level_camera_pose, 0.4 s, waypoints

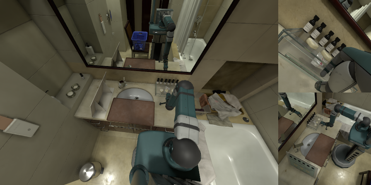R 329 939 593, 12 89 44, 24 -45 86, 6, tips 15 32 124, 15 61 125, 6 44 75. Base. Head 8 55. Camera 1756, 0 82 58, 100 0 0
R582735398512589544524455586006t500500500i500500500m500500500 B500500500 E500500

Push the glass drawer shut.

R578729392513589544524454586010i499509502
